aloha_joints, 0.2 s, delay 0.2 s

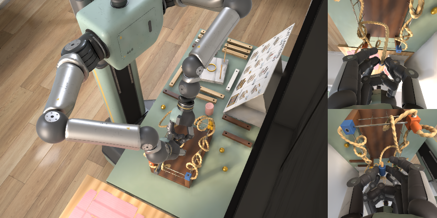R joints 114 52 -118 103 -59 38 -53, 499 -194 211, -17 48 -86, -94 -33 0, 9, tips 0 -15 145, 23 24 147, 0 12 147, -23 -21 97. L joints 109 8 -105 102 -48 4 27, 489 -161 222, 15 -44 -88, 95 31 0, 15, tips 0 16 145, 23 -19 146, 0 -16 146, -23 22 97. Torso joints 721. Base. Camera 928 -590 1442, -40 34 -85, 72 69 -6
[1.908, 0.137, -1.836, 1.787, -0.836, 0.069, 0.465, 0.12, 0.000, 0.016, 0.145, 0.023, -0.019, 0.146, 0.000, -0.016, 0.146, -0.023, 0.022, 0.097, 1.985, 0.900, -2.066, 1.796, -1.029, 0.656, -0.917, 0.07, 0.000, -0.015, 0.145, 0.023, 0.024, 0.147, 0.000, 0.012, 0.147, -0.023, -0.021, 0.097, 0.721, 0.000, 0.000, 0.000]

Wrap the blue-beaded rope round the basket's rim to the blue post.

[1.907, 0.138, -1.837, 1.790, -0.836, 0.064, 0.467, 0.12, 0.000, 0.016, 0.145, 0.023, -0.019, 0.147, 0.000, -0.016, 0.146, -0.023, 0.022, 0.098, 1.984, 0.899, -2.066, 1.794, -1.029, 0.657, -0.917, 0.00, 0.000, -0.011, 0.143, 0.023, 0.025, 0.146, 0.000, 0.005, 0.144, -0.023, -0.021, 0.098, 0.721, 0.000, 0.000, 0.000]
